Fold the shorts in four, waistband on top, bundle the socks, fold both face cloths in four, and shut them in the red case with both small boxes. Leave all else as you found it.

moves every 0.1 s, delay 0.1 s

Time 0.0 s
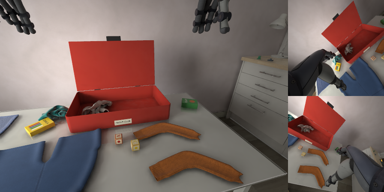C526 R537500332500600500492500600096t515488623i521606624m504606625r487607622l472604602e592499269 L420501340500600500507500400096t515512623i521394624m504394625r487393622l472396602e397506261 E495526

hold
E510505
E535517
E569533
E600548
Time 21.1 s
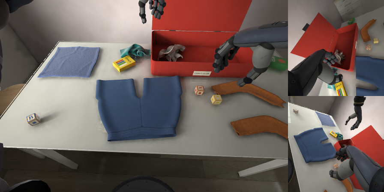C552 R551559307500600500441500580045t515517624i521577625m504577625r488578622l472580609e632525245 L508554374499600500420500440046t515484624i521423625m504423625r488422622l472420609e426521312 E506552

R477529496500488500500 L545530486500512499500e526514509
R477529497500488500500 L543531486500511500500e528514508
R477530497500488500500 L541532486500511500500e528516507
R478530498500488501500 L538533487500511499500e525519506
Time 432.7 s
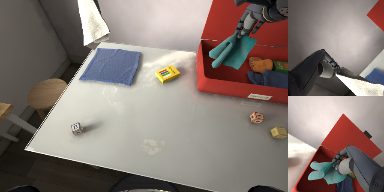C554 R587567364506597523527476593001t512541623i522556625m504558625r488551622l473554609e627525266 L454518381501588547460544420000t513463625i517450625m504451627r487453622l472451610e394531295 E500554

R514500492500503500500 L504499501 B500500510
R512500493500503500500 L505500501500501500500 B500500508
R510499494500502500500 L505500501 B500500506
R508499494 L504500501 B500500504
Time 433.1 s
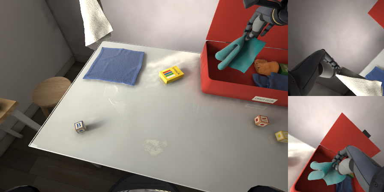C554 R593567361508597523531476592001t512541623i522556625m504558625r488551622l473554609e630527262 L456518381501588547458543420000t513463625i517450625m504451627r487453622l472451610e394531296 E500554

R507500495500501500500 L504499501500501500500 B500500503
R505500497500502500500 L504499500
R504499498 L504500500
R503499498 L503500501
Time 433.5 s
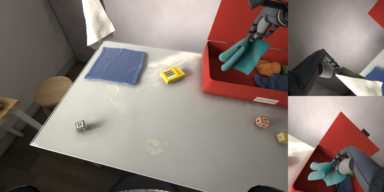C554 R595567359508597523532476591001t512541623i522556625m504558625r488551622l473554609e631529260 L458518382502588547457543421000t513463625i517450625m504451627r487453622l472451610e395531296 E500554

R502500498 L503500501500501500500
hold
hold
hold
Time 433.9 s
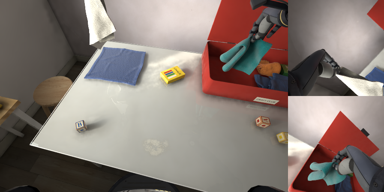C554 R596567359508597523532476591001t512541623i522556625m504558625r488551622l473554609e631529259 L459518382502588547457543421000t513463625i517450625m504451627r487453622l472451610e396531297 E500554

hold
E492499
E468496
E437491
